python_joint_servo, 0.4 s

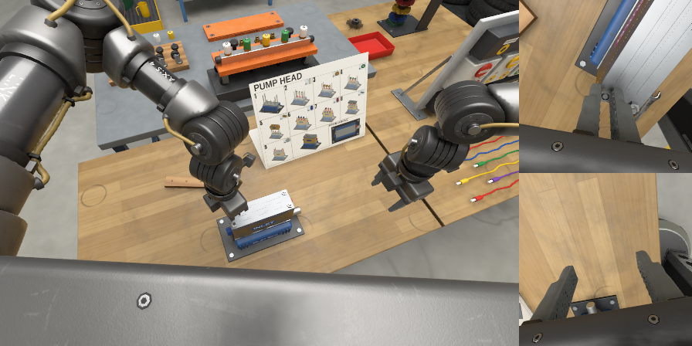R joints 93 47 -119 125 -66 -13 51, 398 -310 184, 0 1 -100, -92 -39 -1, 68. L joints 93 5 -121 127 -62 -16 -22, 340 90 179, 1 0 -100, -76 -65 0, 12. Torso joints 882. Base. Head 3 60. Camera 117 3 761, 50 3 -87, 5 -100 0
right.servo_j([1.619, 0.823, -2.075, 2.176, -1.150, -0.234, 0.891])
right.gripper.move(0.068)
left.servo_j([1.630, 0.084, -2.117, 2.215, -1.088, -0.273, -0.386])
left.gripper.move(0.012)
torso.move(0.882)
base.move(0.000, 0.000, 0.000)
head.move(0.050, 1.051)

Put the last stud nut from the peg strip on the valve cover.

right.servo_j([1.601, 0.819, -2.079, 2.163, -1.139, -0.247, 0.880])
left.servo_j([1.635, 0.068, -2.159, 2.205, -1.051, -0.288, -1.396])
left.gripper.move(0.000)
torso.move(0.890)
